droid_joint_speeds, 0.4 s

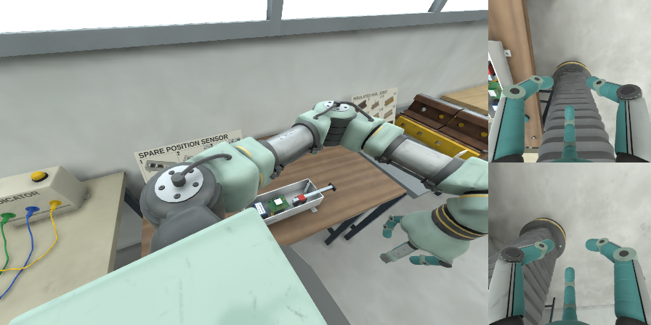R joints 106 90 -121 136 -130 96 -28, 282 -405 158, 0 0 -100, -70 -72 0, 57, tips 0 -36 147, 32 18 147, -31 18 147. L joints 89 16 -87 101 -128 113 -14, 458 10 222, 0 0 -100, 47 -88 0, 59, tips 0 38 146, 32 -19 146, -32 -18 147. Torso joints 481. Base. Head 63 46. Camera 62 69 669, 31 62 -72, 89 -45 0

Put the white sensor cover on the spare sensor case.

[0.00, 0.00, 0.00, 0.00, 0.00, 0.00, 0.00, 0.60, 0.000, 0.000, 0.000, 0.000, 0.000, 0.000, 0.000, 0.000, 0.000, -0.04, 0.66, 0.20, 0.48, -0.07, 0.24, 0.97, 0.38, 0.000, 0.012, 0.000, 0.011, -0.007, 0.000, -0.011, -0.006, 0.001, 0.000, 0.000, 0.000, 0.000, 0.00, 0.00]
